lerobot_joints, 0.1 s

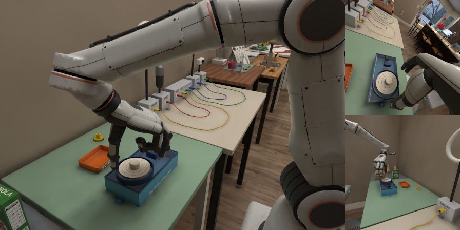R joints -21 12 101 -65 119 104, 489 46 143, 2 -2 -100, -50 -87 1, 113, tips 21 -1 177, 34 134 178, 9 134 178, -14 57 94, -30 55 85. Torso joints 394. Camera 167 475 527, 41 -80 -43, -88 -47 4
{"j1.pos": -20.6, "j2.pos": 11.5, "j3.pos": 100.8, "j4.pos": -64.5, "j5.pos": 119.5, "j6.pos": 103.9, "grip.pos": 83, "thumb_x.pos": 21.4, "thumb_y.pos": -0.9, "thumb_z.pos": 177.1, "index_x.pos": 33.5, "index_y.pos": 133.8, "index_z.pos": 178.2, "middle_x.pos": 8.6, "middle_y.pos": 133.8, "middle_z.pos": 177.9, "ring_x.pos": -14.1, "ring_y.pos": 56.7, "ring_z.pos": 93.8, "little_x.pos": -30.0, "little_y.pos": 55.3, "little_z.pos": 84.9, "t1.pos": 393.6}

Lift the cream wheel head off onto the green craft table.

{"j1.pos": -20.5, "j2.pos": 11.6, "j3.pos": 100.8, "j4.pos": -64.5, "j5.pos": 119.4, "j6.pos": 104.0, "grip.pos": 84, "thumb_x.pos": 21.5, "thumb_y.pos": -1.3, "thumb_z.pos": 177.1, "index_x.pos": 33.5, "index_y.pos": 132.3, "index_z.pos": 178.2, "middle_x.pos": 8.6, "middle_y.pos": 132.4, "middle_z.pos": 177.9, "ring_x.pos": -14.3, "ring_y.pos": 56.9, "ring_z.pos": 93.2, "little_x.pos": -29.5, "little_y.pos": 55.3, "little_z.pos": 85.0, "t1.pos": 393.6}
